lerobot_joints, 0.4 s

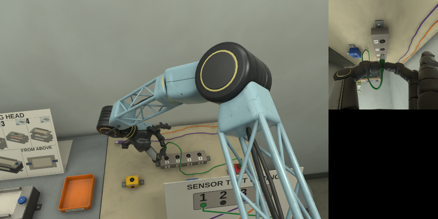R joints -2 63 44 91 106 -86 -104, 714 199 968, 10 -64 -76, 99 3 11, 6, tips 0 -18 159, 30 105 172, 0 12 161, -30 95 176. Torso joints 618. Base. Camera 169 183 1719, 72 1 -69, -3 -100 -4
{"j1.pos": -2.0, "j2.pos": 62.8, "j3.pos": 44.4, "j4.pos": 91.4, "j5.pos": 106.0, "j6.pos": -85.9, "j7.pos": -103.7, "grip.pos": 4, "thumb_x.pos": 0.0, "thumb_y.pos": -17.9, "thumb_z.pos": 158.9, "index_x.pos": 30.3, "index_y.pos": 105.4, "index_z.pos": 172.0, "middle_x.pos": 0.0, "middle_y.pos": 11.6, "middle_z.pos": 160.7, "ring_x.pos": -30.3, "ring_y.pos": 94.5, "ring_z.pos": 176.2, "t1.pos": 617.6, "forward.pos": 0.0, "left.pos": 0.0, "turn_left.pos": 0.0}

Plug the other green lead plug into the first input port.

{"j1.pos": -4.9, "j2.pos": 66.2, "j3.pos": 41.6, "j4.pos": 86.8, "j5.pos": 106.4, "j6.pos": -92.0, "j7.pos": -110.3, "grip.pos": 0, "thumb_x.pos": 0.0, "thumb_y.pos": 2.3, "thumb_z.pos": 145.4, "index_x.pos": 30.3, "index_y.pos": 107.9, "index_z.pos": 170.3, "middle_x.pos": 0.0, "middle_y.pos": -17.5, "middle_z.pos": 139.7, "ring_x.pos": -30.3, "ring_y.pos": 94.5, "ring_z.pos": 176.2, "t1.pos": 617.7, "forward.pos": 0.0, "left.pos": 0.0, "turn_left.pos": 0.0}
